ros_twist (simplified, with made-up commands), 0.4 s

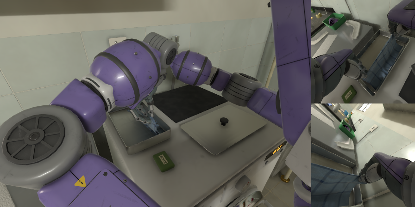R 742 102 96, 34 16 -93, 40 87 30, 0, tips 15 38 126, 21 54 127, 3 50 126, -13 47 121. L 543 106 97, 0 -34 -94, -42 -85 31, 0, tips 14 -40 126, 21 -51 126, 4 -51 125, -13 -47 122. Base. Camera 161 283 376, 77 -42 -49, -50 -86 -5

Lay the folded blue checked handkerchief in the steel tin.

right_twist: {linear: {x: 0.000, y: 0.071, z: -0.085}, angular: {x: 0.00, y: 0.00, z: 0.00}}
right_gripper: {position: 0.000}
right_thumb: {thumb_x: 0.000, thumb_y: 0.000, thumb_z: 0.000}
right_index: {index_x: 0.000, index_y: 0.000, index_z: 0.000}
right_middle: {middle_x: 0.000, middle_y: 0.000, middle_z: 0.000}
right_ring: {ring_x: 0.000, ring_y: 0.000, ring_z: 0.000}
left_twist: {linear: {x: 0.000, y: 0.070, z: -0.080}, angular: {x: 0.00, y: 0.00, z: 0.00}}
left_gripper: {position: 0.000}
left_thumb: {thumb_x: 0.000, thumb_y: 0.000, thumb_z: 0.000}
left_index: {index_x: 0.000, index_y: 0.000, index_z: 0.000}
left_middle: {middle_x: 0.000, middle_y: 0.000, middle_z: 0.000}
left_ring: {ring_x: 0.000, ring_y: 0.000, ring_z: 0.000}
cmd_vel: {linear: {x: 0.000, y: 0.000}, angular: {z: 0.000}}
